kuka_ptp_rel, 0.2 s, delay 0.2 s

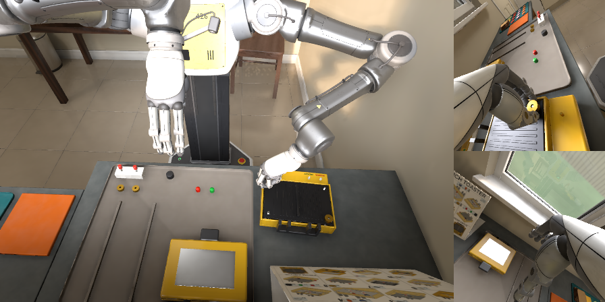R joints 106 40 -67 98 -104 94 -100, 562 37 442, 0 0 -100, 100 0 0, 104, tips 9 -10 133, 25 112 135, 7 113 135, -11 113 131. L joints 29 81 -59 133 73 -35 -16, 441 272 67, 0 0 -100, -33 95 0, 18, tips 16 -33 134, 26 -68 136, 7 -66 135, -10 -44 65. Torso joints 723. Base. Camera 949 150 836, -64 -3 -77, -4 100 0

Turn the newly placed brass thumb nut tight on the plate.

R: PTP_REL {A1 -0.13, A2 0.06, A3 -0.03, A4 -0.07, A5 -0.05, A6 -0.12, A7 -0.14}
L: PTP_REL {A1 -11.90, A2 -5.67, A3 9.32, A4 3.26, A5 -23.34, A6 -9.30, A7 28.69}
L: GRIP(21.1)
L: SET_thumb({thumb_x 0.0, thumb_y 0.9, thumb_z -0.1})
L: SET_middle({middle_x 0.0, middle_y -1.2, middle_z 0.1})
